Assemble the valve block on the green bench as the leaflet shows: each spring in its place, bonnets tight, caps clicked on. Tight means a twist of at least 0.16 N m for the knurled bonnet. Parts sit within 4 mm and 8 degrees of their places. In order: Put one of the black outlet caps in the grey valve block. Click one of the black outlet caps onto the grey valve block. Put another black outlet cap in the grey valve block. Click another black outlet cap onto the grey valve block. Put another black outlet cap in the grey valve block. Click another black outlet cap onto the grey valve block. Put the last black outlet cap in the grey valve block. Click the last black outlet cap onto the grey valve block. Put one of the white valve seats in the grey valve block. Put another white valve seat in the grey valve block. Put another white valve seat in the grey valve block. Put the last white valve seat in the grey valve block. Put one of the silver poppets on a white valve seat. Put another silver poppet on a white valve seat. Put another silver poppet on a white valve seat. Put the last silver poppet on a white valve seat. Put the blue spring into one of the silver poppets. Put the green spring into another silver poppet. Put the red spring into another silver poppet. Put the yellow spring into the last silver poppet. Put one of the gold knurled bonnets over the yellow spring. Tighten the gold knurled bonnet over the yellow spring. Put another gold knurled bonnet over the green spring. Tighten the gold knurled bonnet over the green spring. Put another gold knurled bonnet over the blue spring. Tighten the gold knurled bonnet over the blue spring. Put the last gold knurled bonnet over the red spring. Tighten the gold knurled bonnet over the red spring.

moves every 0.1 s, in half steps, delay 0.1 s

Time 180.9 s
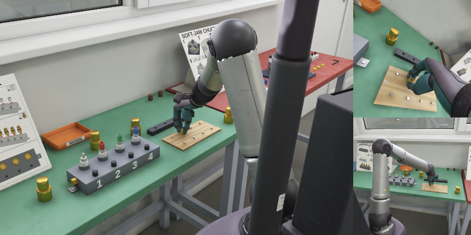C526 R510654535500600500443500582008t515534624i524556625m507559625r490540564l479539558e532552442

R500474498r500501498l500501498
R498450496r500501498
R486428484
R462412464
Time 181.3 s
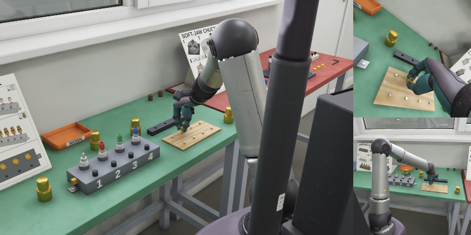C526 R510650535500600500443500582008t515534624i523555625m507559625r490541561l478540555e533551440

R440412444
R422422426502500500500
R412438416
R404452412t500505499m499497499l500500499
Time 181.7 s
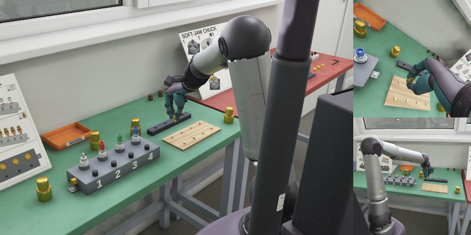C526 R501636527500600500443500582008t515534624i523555625m507559625r490541561l478540555e537547428

R402462408m499496499r500500499e520492442
R402470408500500502500e516496448
R400476406r500501499e510498454
R400480404e502500460
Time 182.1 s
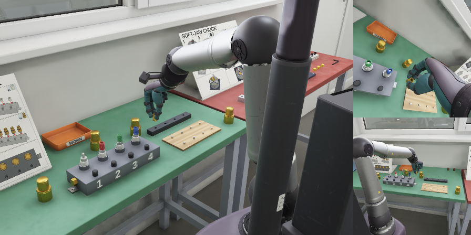C526 R485629512500600501443499582008t515534624i523555625m506558625r490541560l478540554e541545417

R398484404502500502500
R398488404
R398494404
R398498404
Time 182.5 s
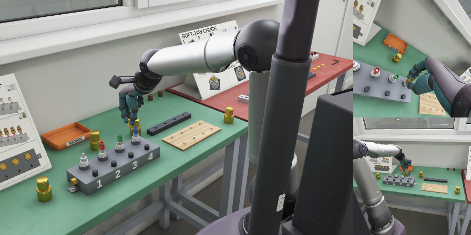C526 R467626496499600502443498582008t515534624i523555625m506558625r490542559l478540554e540545410

R400502406
R402508406
R412516416t499505499m500497498l501501499
R428526432e448528456
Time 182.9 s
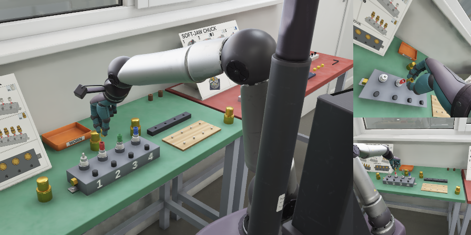C526 R449626479499600502443498582008t515534624i523555625m506558625r490542559l478540554e533548403

R454528454500500502500
R476522476
R494512490t499504499i500499500
R500506498t499503499l500499501
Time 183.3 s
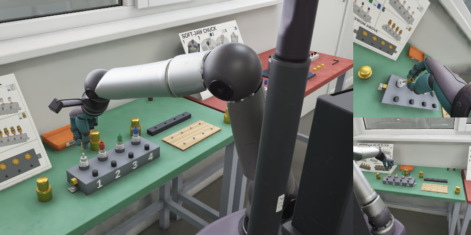C526 R439631470498600502443497582008t514534624i523555625m506558625r490542559l479541553e525552397

Rr500499501
R502500500
hold
hold
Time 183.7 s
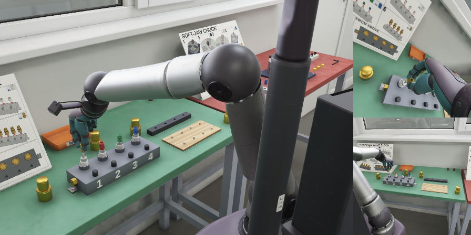C526 R439632470498600502443497582008t514534624i523555625m506558625r490541560l479540554e525552396

hold
hold
hold
R504498502
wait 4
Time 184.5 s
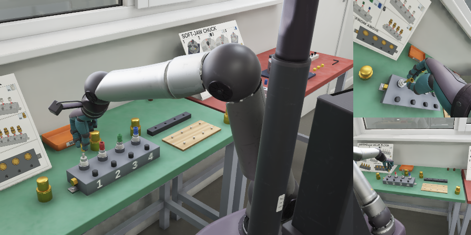C526 R439632470498600502443497582008t514534624i523555625m506558625r490541560l479540554e525552397

R500504498
R498508498498500500500
R498510498
R500510498
R502510500
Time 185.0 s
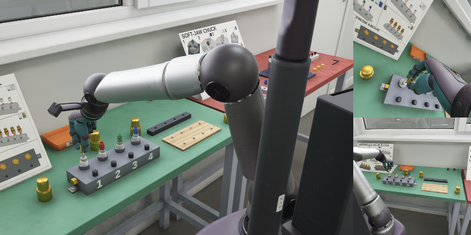C526 R439633470498600501443498582008t514534624i523555625m506558625r490541560l479540554e524553397

R502512500
R502512500
R502514498
R502512498
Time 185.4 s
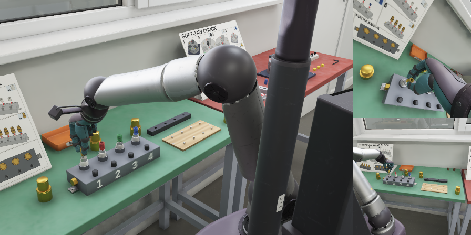C526 R439635470498600501443498582008t514534624i523555625m506558625r490541560l479540554e523553397

R502510500t501504499
hold
hold
hold
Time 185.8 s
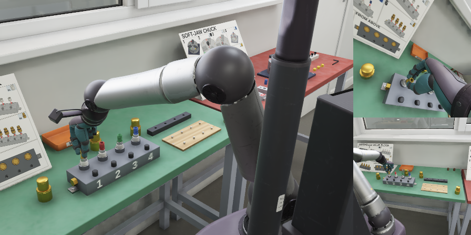C526 R439637470498600501443498582008t514534624i523555625m506558625r490541560l479540554e522553397

Rt500503499m500498499
Rt500501500m500499500
Rt500499500i500501500m500501500
Rt500497500i500504500m500503500
Rt500495500i500506500m500505500
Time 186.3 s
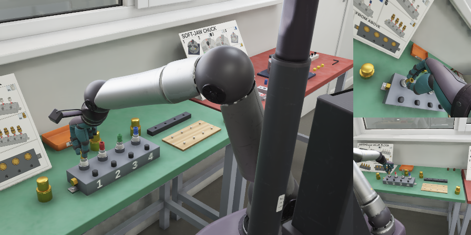C526 R439637470498600501443498582009t514533625i523555625m506559625r490541560l479540554e522553397

Rt500485500i500518500m500516500r500500502l500500502
Rt500488500i500516500m500513500l500499504
Rl500499504
Rt501498500i500504500r500500502
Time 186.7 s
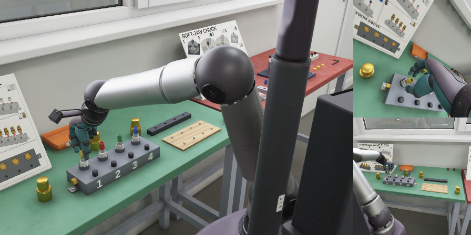C526 R439637470498600501443498582036t514521625i524571625m506572625r490541562l479539556e522553397

hold
Rr500500502l500500501
Rr499500502
R502494498
R500482498r500499501
R494470494500496500500r500499501
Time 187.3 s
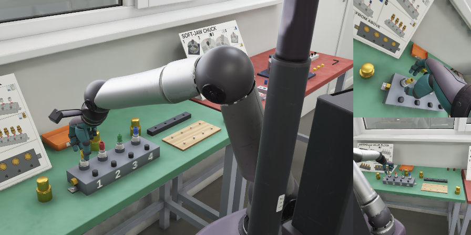C526 R439637470498600501443498582041t515519625i524575625m506574625r490541565l478539559e523553397

R476468476500478500500
R456476454498454500500
R440488438498426498500
R434494434498408498500
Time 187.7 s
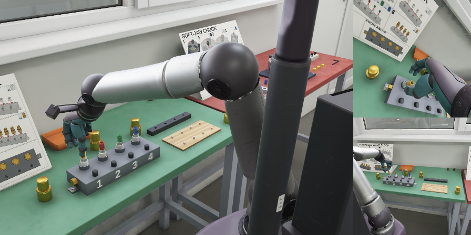C526 R435633466499600501434498575041t515519625i524575625m506574625r490540566l478539559e525552399

R430502432500398500500
R430508432500398500500
R440522440500418502500e464514560
R452530452500442502500
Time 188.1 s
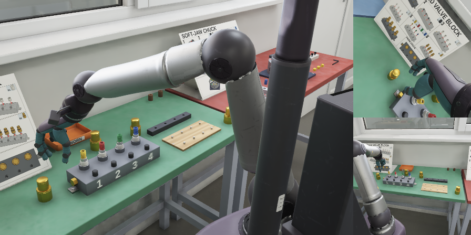C526 R423633454501600500404500529041t515519625i524575625m506574625r490540566l478539559e525550413

R472528470498468502500
R488520486
hold
R502504500
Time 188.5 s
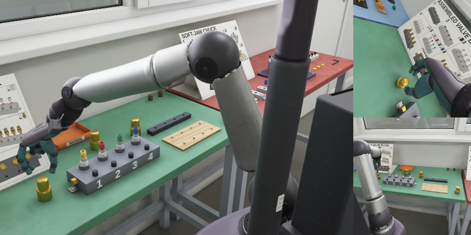C526 R417638448500600500400500503041t515519625i524575625m506574625r490540566l478539559e520552418

hold
hold
hold
R504508498
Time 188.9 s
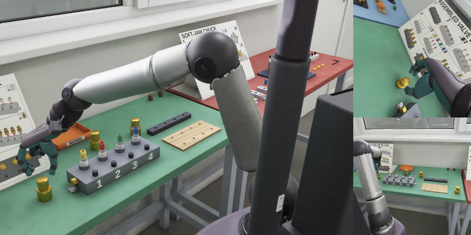C526 R417638448500600500400500503041t515519625i524575625m506574625r490540566l478539559e519553419

R504518498
R504532498
R502538498
R502536498
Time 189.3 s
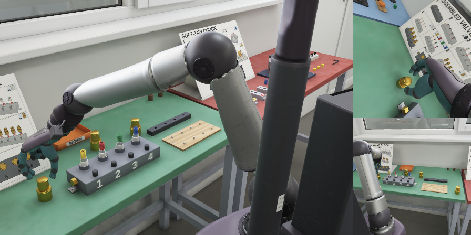C526 R417642448500600500400500503041t515519625i524575625m506574625r490540566l478539559e519553419

R502528500
R502516500
hold
hold
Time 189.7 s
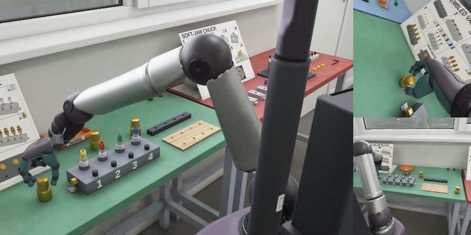C526 R417647448500600500400500503041t515519625i524575625m506574625r490540566l478539559e517554420

hold
Rt500506500i500495500m500496500
hold
Rt500505500i500495500m500496500
Rt500505500i500495500m500496500
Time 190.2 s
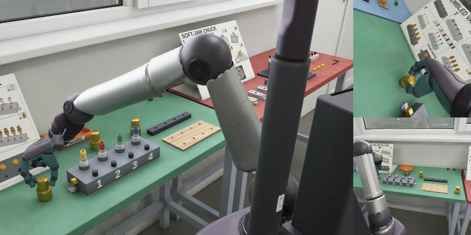C526 R417647448500600500400500503032t515524625i524570625m506571625r490540566l478539559e516554421

Rt500505500i500495500m500496500
Rt500505500i500495500m500496500
Rt500500499i500495500m500496501
Ri500500499m500496500
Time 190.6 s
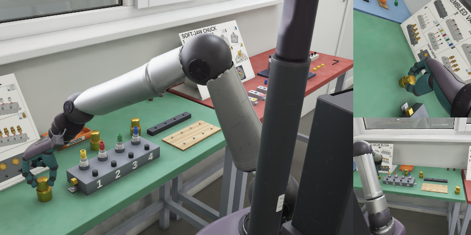C526 R417647448500600500400500503024t515527625i524566626m506566625r490540566l478539559e517554421

Rt500506498i500497499m500499499
Rt501515497i499495499m500498498r500501498l501501498
Rt501519496i499492499m500495498r500500497
Rt501517496i499492498m500494498r500500497l501501497
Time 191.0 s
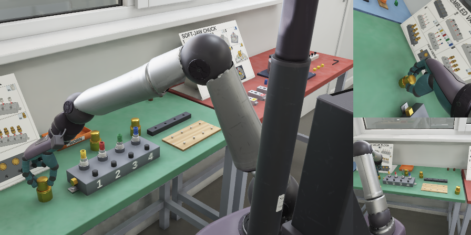C526 R417647448500600500400500503022t515528624i524565626m506566625r490540565l479539558e516554421

Rt501515496i499491497m500493497r500500497
R502492500m500492497r500500497l501500498
R502484500r500500497l500500498
R502464500500498500500
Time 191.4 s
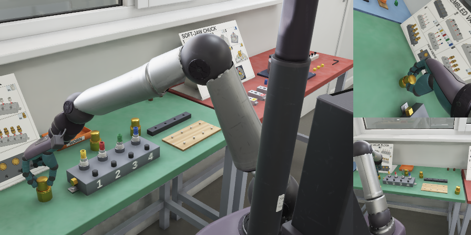C526 R417647448500600500400500503021t515529624i524564625m506566625r490540561l479540555e517554420

R504444500500492500500t502517495i498491497m500492497r500501497l500500498
R510418506500468500500l500501498
R520402516500442500500r500501497l500501498
R532398532500416500500r500501498l500501498e514498558
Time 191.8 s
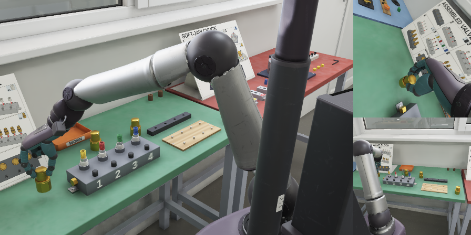C526 R417637448501600500400501493021t515529624i524564625m506566625r490541558l478541553e519553421

R546406544500400502500e498510566
R556424554498392502500
R566440562498390500500r500502499
R574456570498396500500
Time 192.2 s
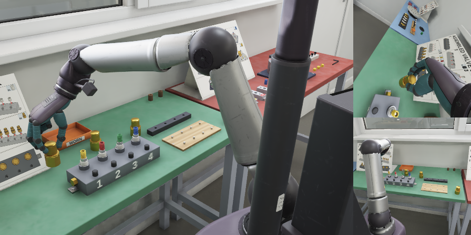C526 R425622456500600501420501440021t515529624i524564625m506566625r490542556l478541551e521553431

R576472572498406500500
R568492564498430500500
R554508548498456500500
R534514528
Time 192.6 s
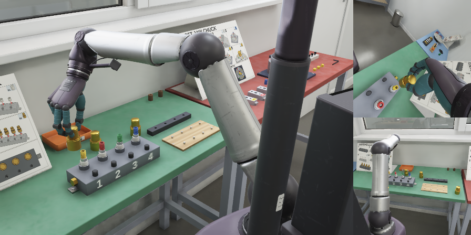C526 R436618467499600500460500409021t515529624i524564625m506566625r490543556l478541551e517559444

R518512512500492498500
hold
R502502500
R502500500
